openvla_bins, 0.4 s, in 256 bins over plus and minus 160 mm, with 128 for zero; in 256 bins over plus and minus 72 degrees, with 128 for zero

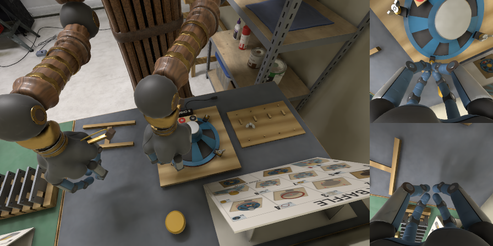R -276 151 537, 4 57 82, -31 79 -53, 17, tips 0 -18 179, 18 0 179, 0 18 179, -18 0 179. L -39 108 569, 5 56 83, 89 -41 22, 9, tips 0 14 179, 14 0 178, 0 -15 178, -15 0 178. Base. Camera 621, -4 -56 -83

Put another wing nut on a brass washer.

128 128 128 128 128 128 22 128 128 128 128 128 128 128 128 128 128 128 128 129 133 134 128 128 128 0 128 128 128 128 128 128 128 128 128 128 128 128 128 128 128
